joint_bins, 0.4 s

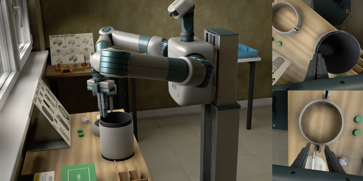R joints 103 45 -119 131 -96 69 -3, 455 -215 65, 0 0 -100, 100 -5 0, 48. L joints 108 27 -103 119 -77 80 -46, 485 85 186, -3 3 -100, -71 70 4, 3. Torso joints 638. Base. Camera 570 1637 804, -15 -94 -31, -99 17 -4

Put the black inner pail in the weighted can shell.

128 128 128 128 128 128 128 95 128 128 128 128 127 128 129 0 128 128 128 128
